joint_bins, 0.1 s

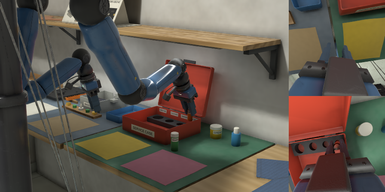R joints -22 29 73 -6 -78 14, 662 -4 878, 41 6 -91, 14 -99 0, 21. L joints 5 -22 140 4 -104 -15, 329 222 899, 24 -5 -97, -20 -98 0, 40. Torso joints 688. Base. Camera -530 -1349 1425, 56 79 -26, 82 -58 0

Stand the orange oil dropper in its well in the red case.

128 129 126 128 129 128 44 128 128 128 128 128 128 107 128 128 128 128
